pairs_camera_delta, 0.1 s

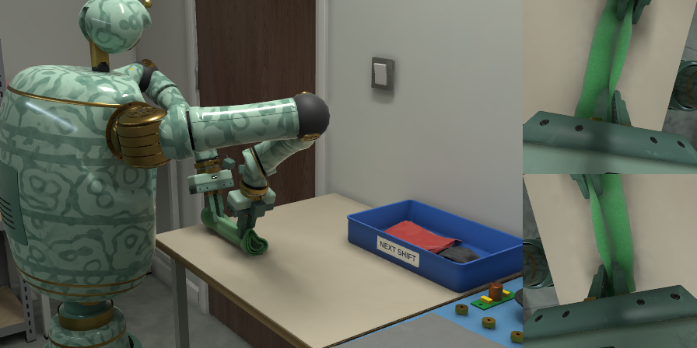R -42 145 1785, -18 83 52, 84 -15 52, 12. L -116 116 1895, 19 98 -2, -84 15 -52, 9. Base. Camera 1491, -2 -96 -28

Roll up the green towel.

R: position x=-9 y=-13 z=-11 rotation rx=-7.5 ry=-2.9 rz=+10.3 grip=-5 | L: position x=-11 y=-13 z=-10 rotation rx=-6.6 ry=-3.0 rz=+10.8 grip=-4 | base forward=+0 left=+0 turn_left=+0.0
